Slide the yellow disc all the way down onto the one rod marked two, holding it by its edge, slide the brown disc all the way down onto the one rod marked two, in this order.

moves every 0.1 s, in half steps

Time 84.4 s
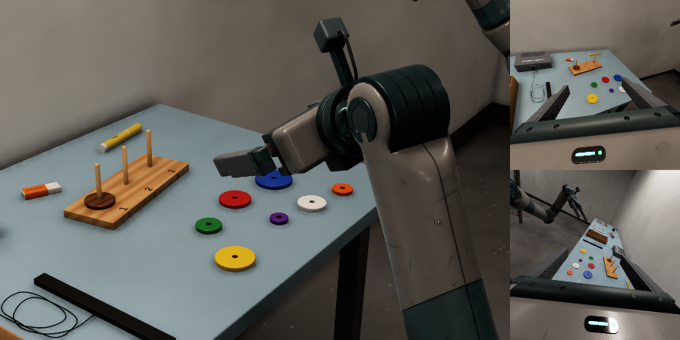C525 R558567594446523419417473549128e650614632 L507587461462545581580473554128e562631380

R504498500 L504498500500500500494
L500508508498500500500
L496526522496498500493
L486554544492496498500
L478582564488492496494
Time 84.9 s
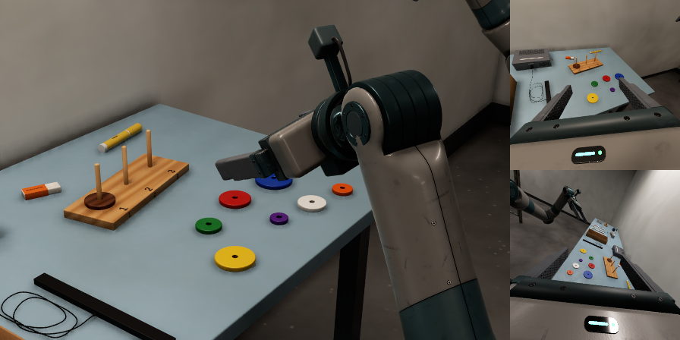C525 R558567594446523419417473549128e650614632 L505592465461547579579473555109e562632380

L472600578484490494500
L470608584478488492494
L474602580472484490500
L478590572466480488493
L482574558464478488500
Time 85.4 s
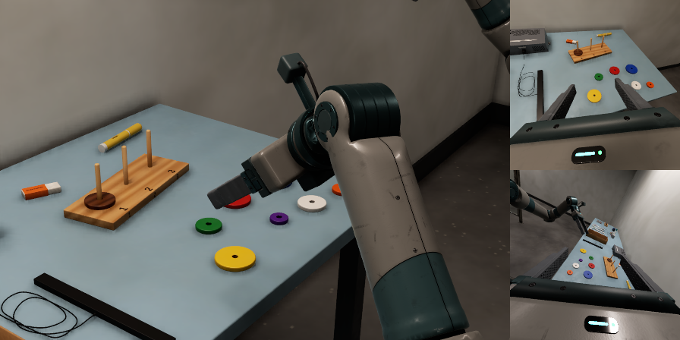C525 R558567594446523419417474549128e650614632 L500609479458560568573477565096e559627380

L486560544468480490500
L488552536472484492500e448368486
L490548530476486492494e452366492
L492546524478486492500e454390504
L492546516478486492500e454448528
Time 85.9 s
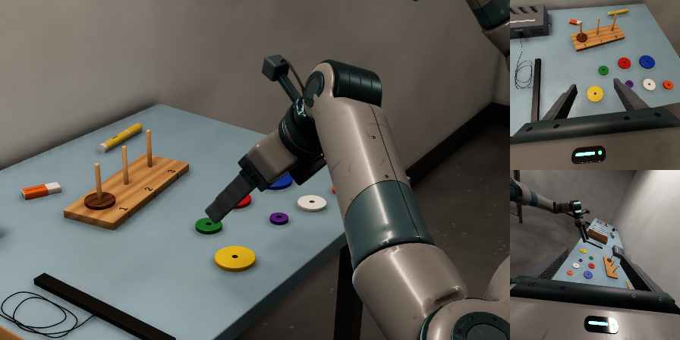C525 R558567594446523419417473549128e650614632 L497622488456576549563487577090e548603378

L492544512478486492500e452508556
L494542512480488494500e454548576
L496542514480488494494e456566584
L498546514478488492500
L500546512478488492500
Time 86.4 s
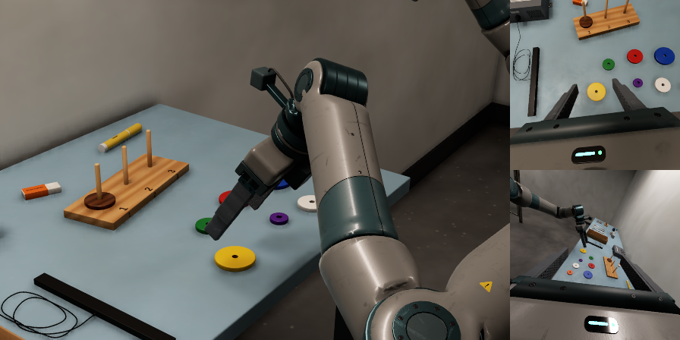C525 R558567593446523419417474549128e650614632 L495631490457584534556495583084e540609390

L500538508482490494500
L502528504
L502518500
L502512498
hold
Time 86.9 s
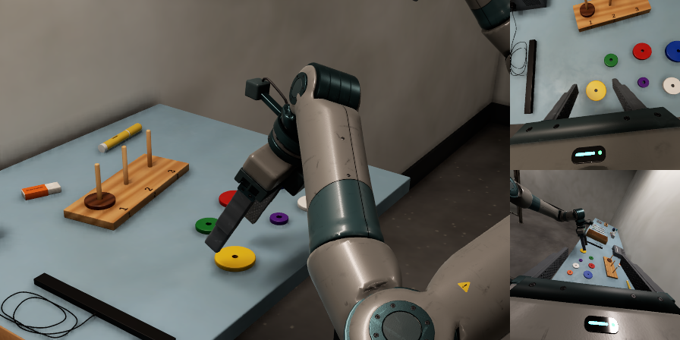C525 R558567594446523419417473549128e650614633 L495636491457586527553500585084e537613397

L502504500498500500500
hold
hold
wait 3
L504496500
L506494500
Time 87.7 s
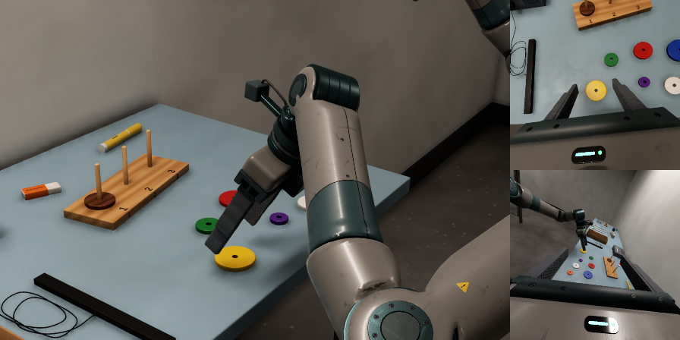C525 R558567594446523419417474549128e650614633 L495637491457587526553500585084e537614397

hold
hold
hold
hold
L502512498500500500494
L502526498500500500489
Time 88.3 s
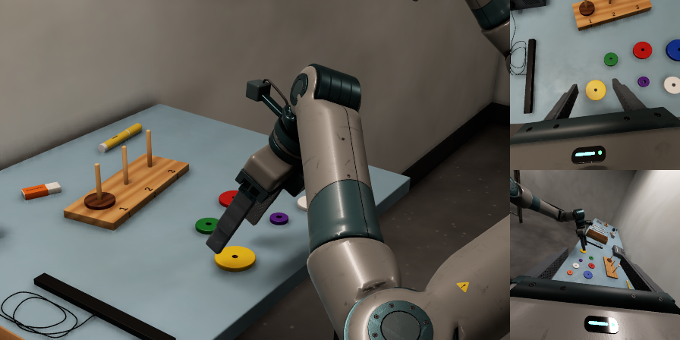C525 R558567594446523419417474549128e650614632 L495637491458587526553500585073e537614397

L504540498
L504546498
L502538500
L502530500
L502516500
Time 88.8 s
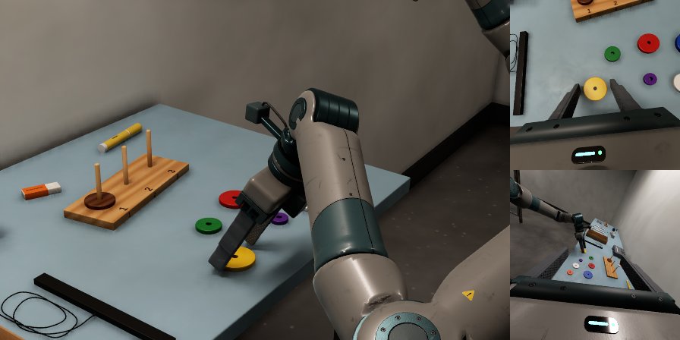C525 R558567594446523419417474549128e650614633 L495645490458587526553500585073e539616395

hold
hold
L504498500500500500460
L502498500500500500460
L502498500500500500460
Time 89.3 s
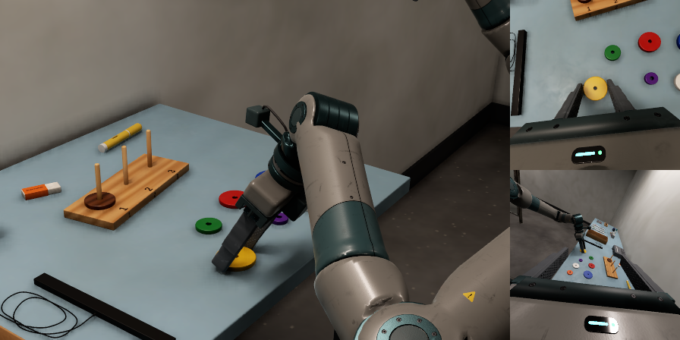C525 R558567594446523419417474549128e650614633 L495646490458587526553500585059e540616395

L502498500500500500490
L502498500500500500490
L502498500500500502490
hold
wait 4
L502476502
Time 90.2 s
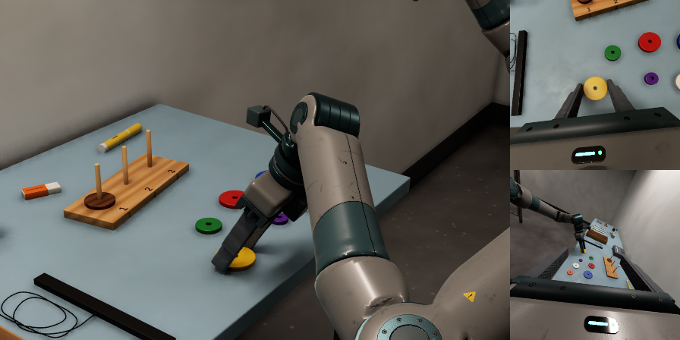C525 R558567594446523419417474549128e650614633 L495646490457586526553501585059e540616394

L496454508
L478428530500504500500
L456416554500508500500
L436414578500512500500
L424418592500514500500
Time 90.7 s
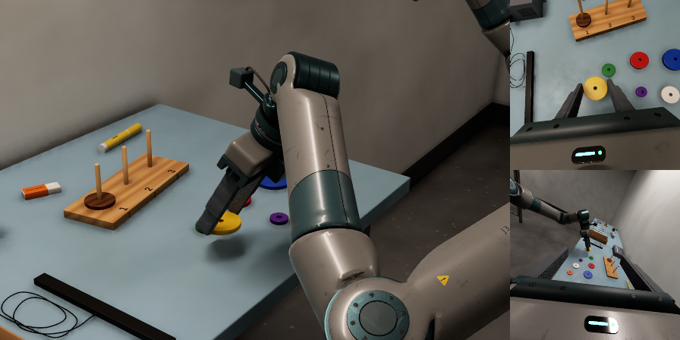C525 R558567594446523419417474549128e650614633 L488633498459587528556500583059e533616405

L419420598500514500500
L417422602502516502500e445458620
L415428604502516502500e451450616
L411436606502516504500
L407452610502516502500
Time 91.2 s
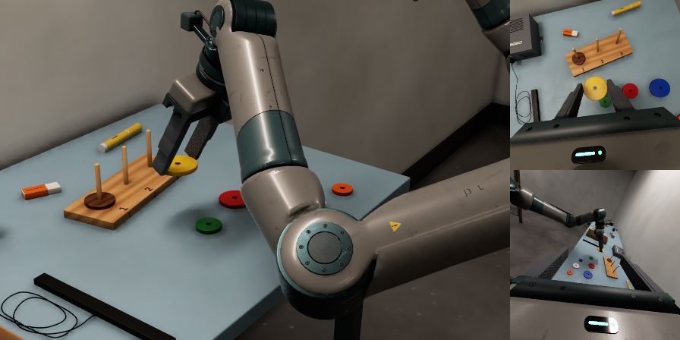C525 R558567594446523419417473549128e650614632 L473621516462587531564500577059e523609428

L405470612502516504500
L403484615500514504500
L407496612500512504500
L419504598500512504500
L434510578502510504500
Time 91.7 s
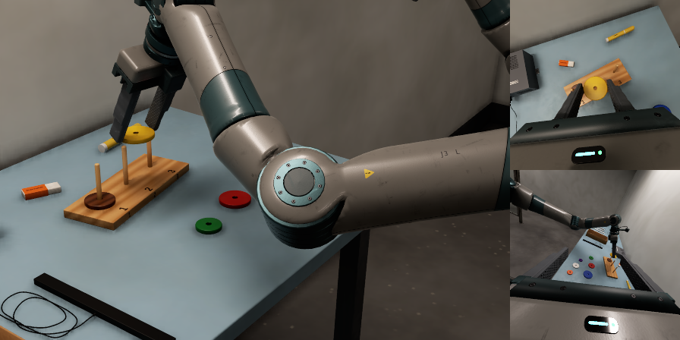C525 R558567594446523419417474549128e650614632 L453618539466587535572500570059e518601452

L454516552502508504500
L474520530502506502500
L488518512
L496514504
hold
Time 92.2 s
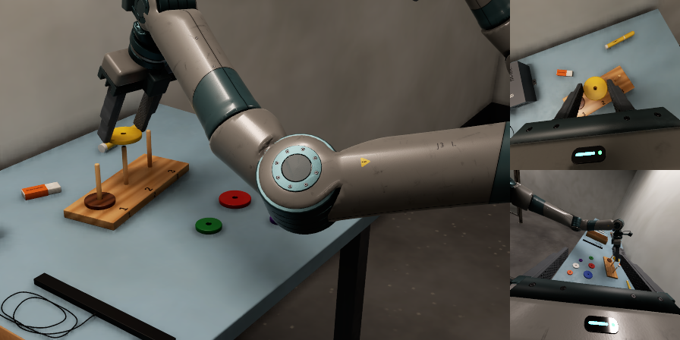C525 R558567594446523419417473549128e650614633 L448621544466587537574500567059e518600459

L500504500
hold
hold
hold
hold
L504502496
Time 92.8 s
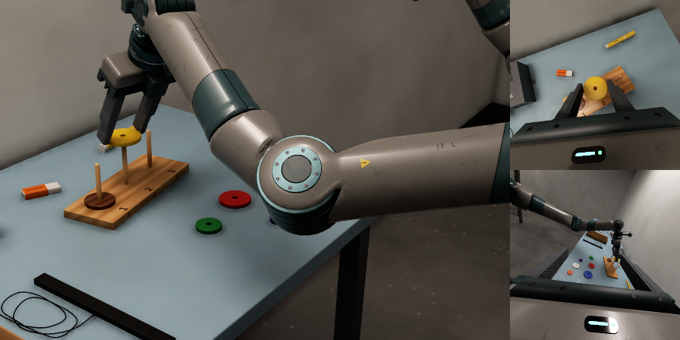C525 R558567594446523419417474549128e650614633 L448622544466587537574500567059e518601459

L506508496
L504514494
L504522496
L502532498
L504542500
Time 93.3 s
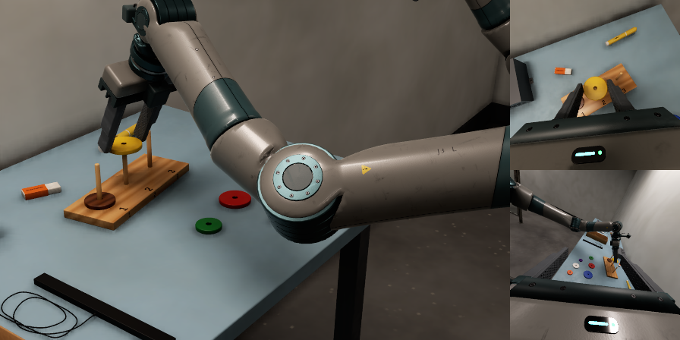C525 R558567594446523419417474549128e650614632 L449626544466587537574500567059e519603457

L502556500
L502566500
L502568498
L502562500
L504548500
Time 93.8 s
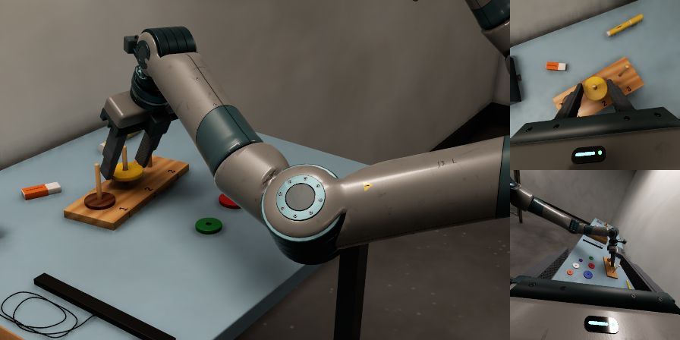C525 R558567594446523419417474549128e650614633 L448638544467587537574500567059e520609455

L504534500
L504520498
hold
hold
L502498500
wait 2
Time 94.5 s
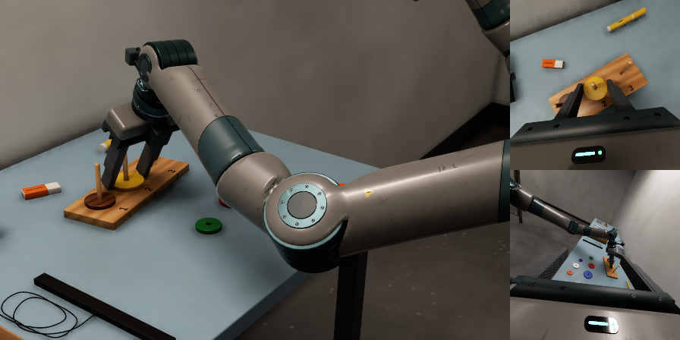C525 R558567594446523419417473549128e650614633 L449642544466587537574500567059e521611455

L502498500500500500512
hold
hold
hold
L502494500
L502478500e500498512
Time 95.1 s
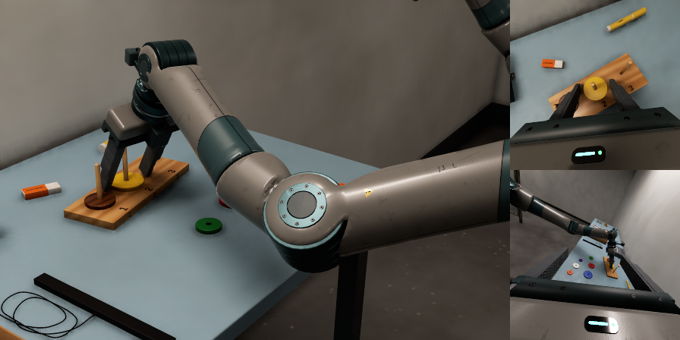C525 R558567594446523419417474549128e650614633 L449642544466587537574500567071e521611455

L502456500
L502424500500504500500
L502396498500506500500
L496384482500510500500
L486388462500512500500
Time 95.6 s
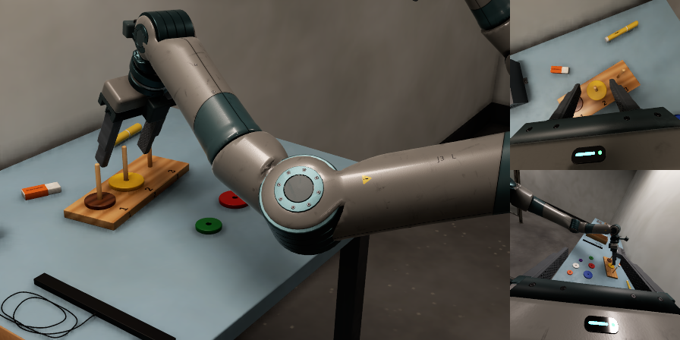C525 R558567594446523419417474549128e650614633 L448629543467587538576500565071e519605457

L472418434500512500500
L462452416500510500500
L462484416500508500500
L470500432500508500500
L482510456
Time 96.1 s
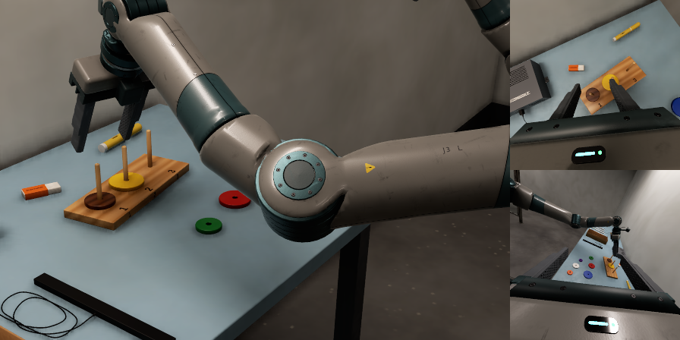C525 R558567594446523419417473549128e650614633 L442619530470587540580500560071e517598450

L490512476
L498512488500502502500
L500508496
hold
L502500500
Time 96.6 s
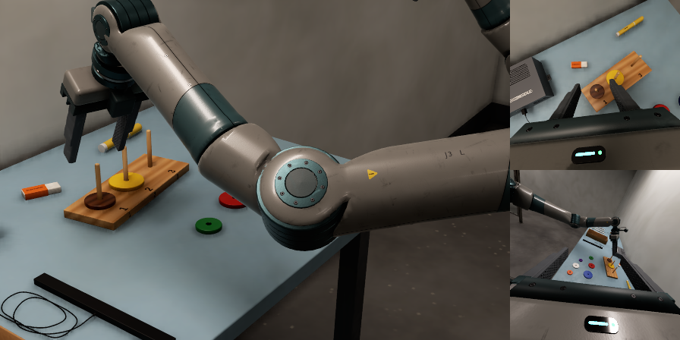C525 R558567594446523419417474549128e650614633 L440622527470586541581500559071e518599447

hold
hold
L504516500500500500492
L504534500
L504562500
L502580500
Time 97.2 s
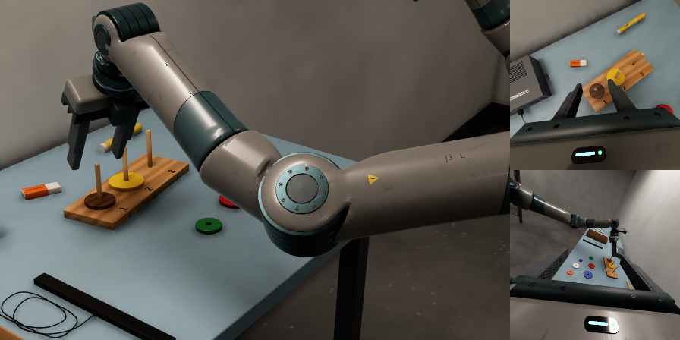C525 R558567594446523419417473549128e650614633 L440626527471586541581500559063e518601446

L502586500e512550500
L502580500
L504562500
L504542500
L504522500
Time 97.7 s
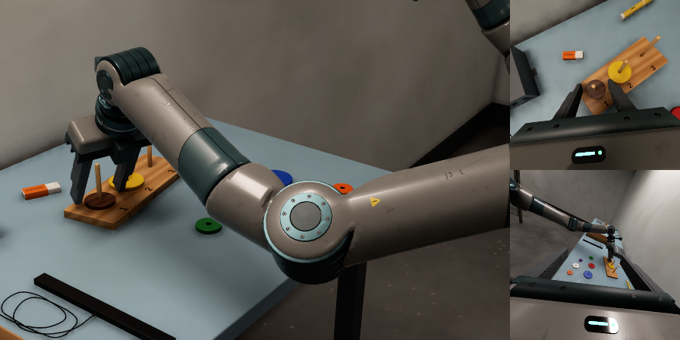C525 R558567594446523419417474549128e650614633 L440641527471586541581500559063e520609445

hold
hold
L502498500500500500460
L502498500500500500460
L502498500500500500460
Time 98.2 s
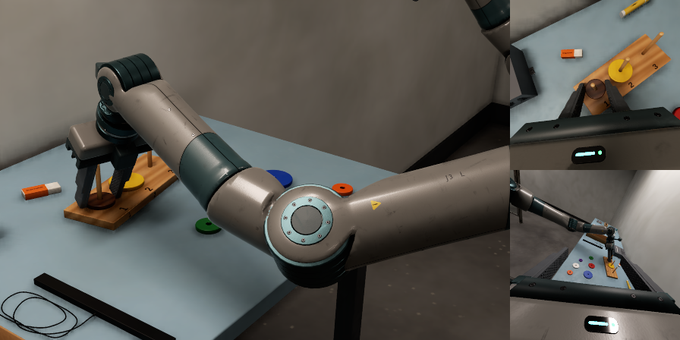C525 R558567594446523419417474549128e650614633 L440642527471586541581500559049e520610445

L502496500500500500490
L502496500500500500490
L504498500500500500490
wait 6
L502478500
L502456500
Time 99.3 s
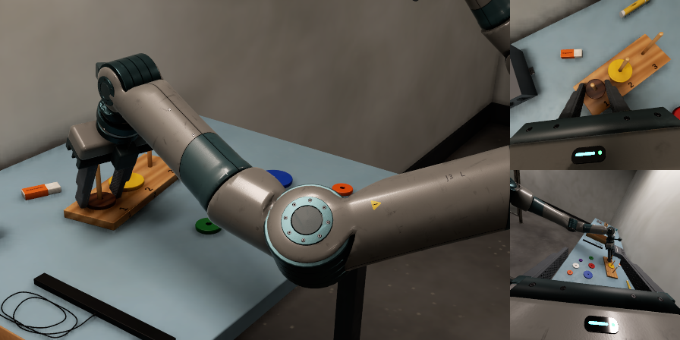C525 R558567594446523419417474549128e650614633 L441642527471587541581500559048e520610445

L502426500
L504408500
L504396500
L504396504
L514412524
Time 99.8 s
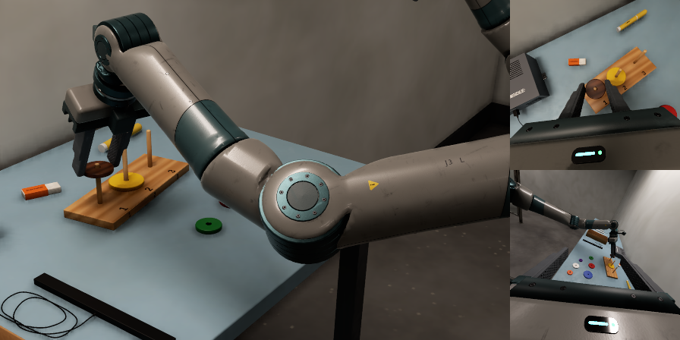C525 R558567594446523419417473549128e650614633 L441626527471586541581500559048e518602447

L524434548
L538460574
L542480586
L540498578
L532508562
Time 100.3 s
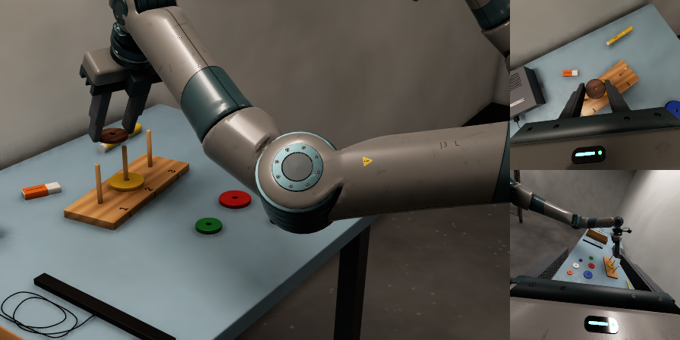C525 R558567594446523419417474549128e650614633 L446618539471587540581500559048e517598455

L520512538
L512514518
L506512506
L504510502
hold
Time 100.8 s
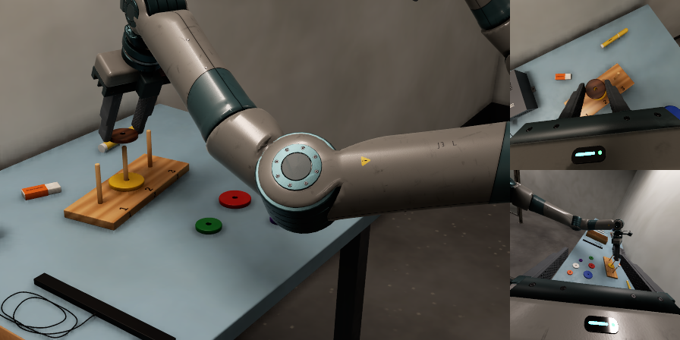C525 R558567594446523419417473549128e650614633 L448621544471587541581500559048e518599458

hold
hold
hold
L504504500
L504512500
L504520500e504518508
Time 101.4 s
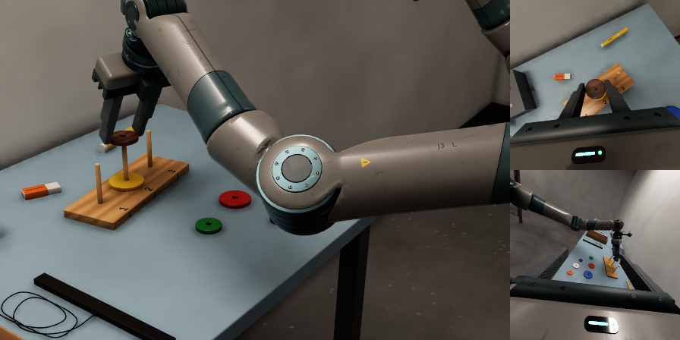C525 R558567594446523419417473549128e650614633 L448622544471587541581500559048e518600457

L504528500
L504542500
L504556500
L502570500
L502572500
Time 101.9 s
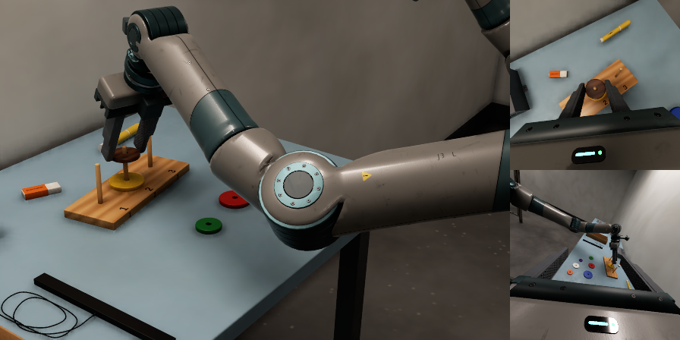C525 R558567594446523419417474549128e650614633 L449631544471587541581500559048e519606457

L502562498
L502544498
L502524498
hold
hold
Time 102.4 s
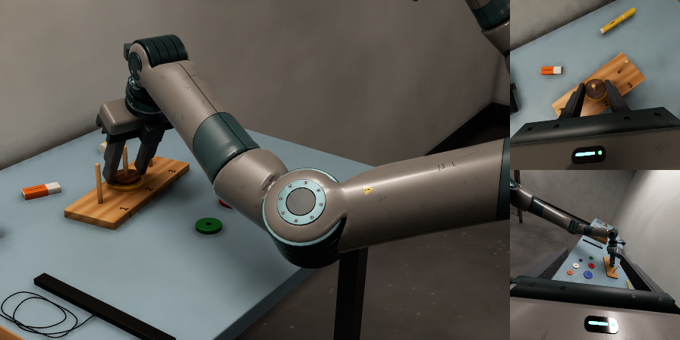C525 R558567594446523419417473549128e650614633 L448640544471586541581500559048e520610455

hold
hold
L502500500500500500513
hold
hold
hold
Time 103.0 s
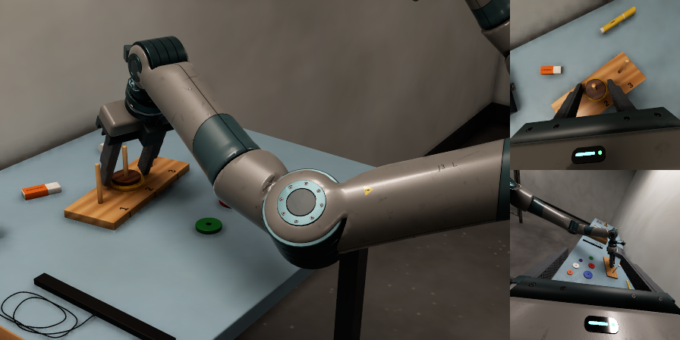C525 R558567594446523419417474549128e650614633 L448641544471587541581500559061e520610455

L504484500
L504464500
L504430500
L502396498
L512372494500500500510
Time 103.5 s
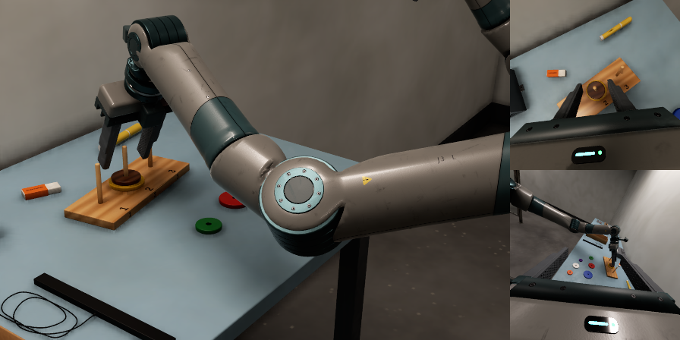C525 R558567594446523419417474549128e650614633 L448630544471586541581500559061e519606456

L530362486
L554368474500500500514e490454490
L578384460e494474472
L586406454500500500510e496484464
L580432458
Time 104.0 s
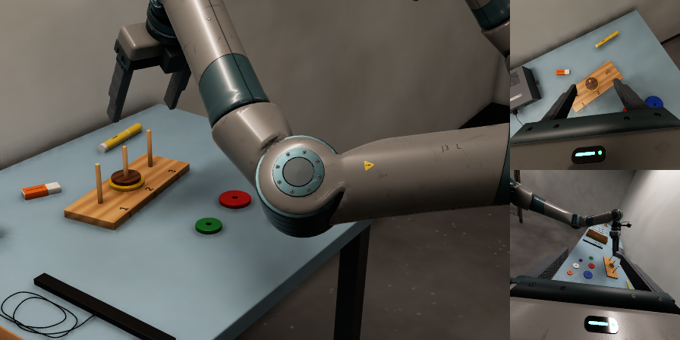C525 R558567594446523419417473549128e650614633 L460608539470586541581500559091e517598452

L560454470
L536476482
L518488492
hold
hold
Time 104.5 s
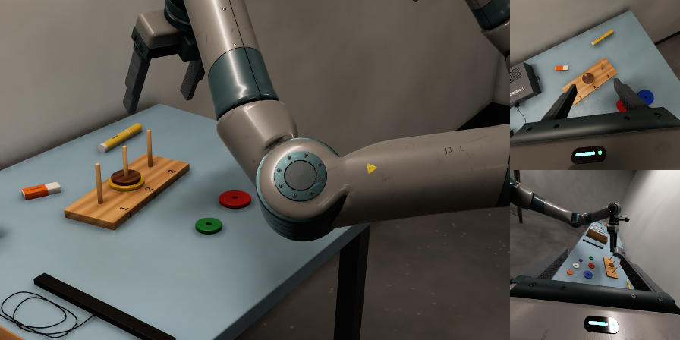C525 R558567594446523419417474549128e650614633 L465604536470586541581500559091e517597449

hold
hold
hold
hold
hold
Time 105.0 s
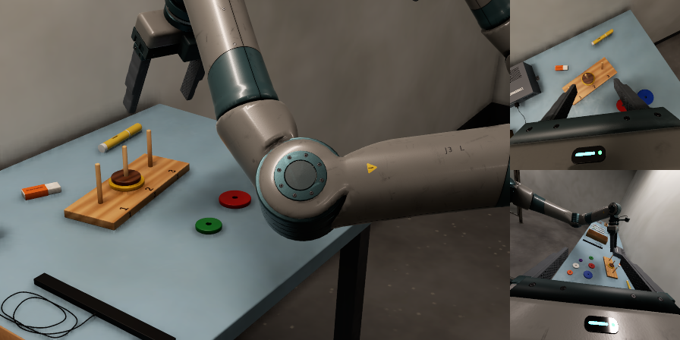C525 R558567594446523419417474549128e650614633 L465604535471586541581500559091e517597449

hold
hold
hold
hold
hold
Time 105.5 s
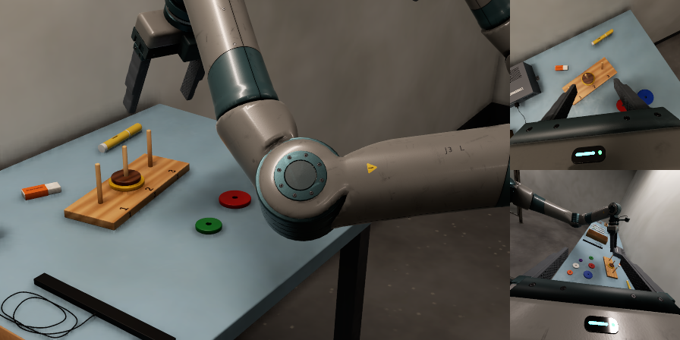C525 R558567594446523419417474549128e650614633 L465604535471586541581500559091e517597449

done
